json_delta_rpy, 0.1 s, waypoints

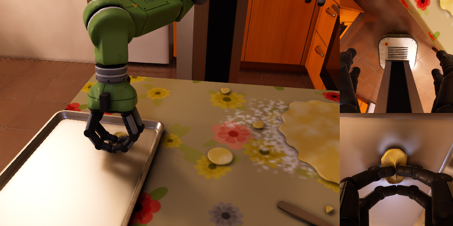R 302 -638 7, 15 -15 -98, 69 72 0, 0, tips 18 -8 131, 18 7 131, -18 6 132, -18 -6 132. L 317 23 221, 0 0 -100, 0 -100 0, 126, tips 18 74 147, 18 -74 147, -18 -74 147, -18 74 147. Camera 766 -817 428, -68 46 -57, 57 82 -1

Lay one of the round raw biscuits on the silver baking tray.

{"right": {"position": {"x": 0.2, "y": 0.6, "z": -1.4}, "thumb": {"thumb_x": 0.0, "thumb_y": 3.8, "thumb_z": -2.2}, "index": {"index_x": 0.0, "index_y": -5.0, "index_z": -3.0}, "middle": {"middle_x": 0.0, "middle_y": -7.6, "middle_z": -4.5}, "ring": {"ring_x": 0.0, "ring_y": 7.6, "ring_z": -4.5}}, "left": {"position": {"x": 0.1, "y": 0.1, "z": 0.0}}}
